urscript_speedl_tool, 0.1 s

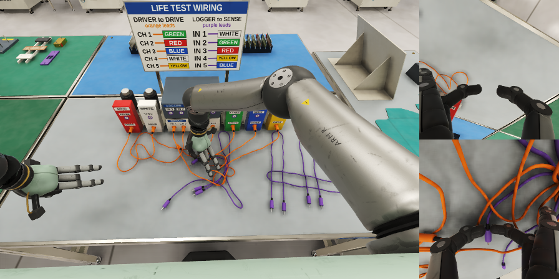R -48 682 401, -6 97 -23, 76 -11 -65, 6, tips 0 -15 129, 23 91 138, 0 9 131, -23 91 139. L -425 540 219, 2 97 22, -92 11 -37, 24, tips 0 22 129, 23 -100 131, 0 -20 130, -23 -103 129. Base. Head -2 53. Camera 692, 0 80 60, 100 0 0

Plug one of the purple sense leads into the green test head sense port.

speedl(in_tool([-0.015, -0.001, -0.072, 0.00, 0.00, 0.00]), a=5) # right
rq_move(255) # right
set_thumb([0.000, -0.011, 0.014]) # right
set_index([0.000, -0.041, 0.014]) # right
set_middle([0.000, 0.038, 0.020]) # right
set_ring([0.000, -0.042, 0.021]) # right
speedl(in_tool([0.000, 0.000, 0.000, 0.00, 0.00, 0.00]), a=5) # left
rq_move(207) # left
set_thumb([0.000, 0.000, 0.000]) # left
set_index([0.000, 0.000, 0.000]) # left
set_middle([0.000, 0.000, 0.000]) # left
set_ring([0.000, 0.000, 0.000]) # left
set_base([0.000, 0.000, 0.00])
set_head([0.00, 0.00])
